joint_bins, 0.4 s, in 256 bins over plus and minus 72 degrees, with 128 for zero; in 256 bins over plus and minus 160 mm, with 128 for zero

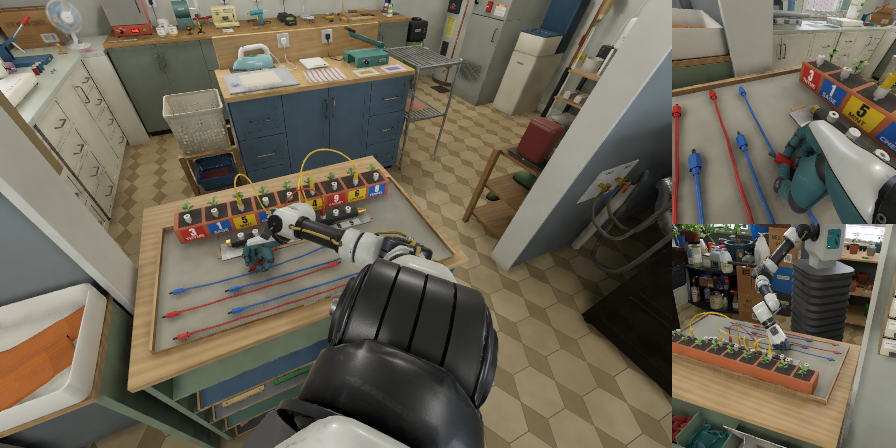R joints 0 47 83 77 -51 -1, 434 -432 19, 0 49 -87, 99 -9 -5, 0, tips 18 37 105, 19 59 107, 7 44 69, -10 40 61, -21 39 55. Torso joints 438. Base. Head -66 45. Camera 24 -81 704, 28 -64 -71, -92 -40 0

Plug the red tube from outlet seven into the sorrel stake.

125 133 135 129 129 134 0 128 128 128 128 128 128 128 128 124 128 129 126 127 129 126 128 128 128 128 128 128
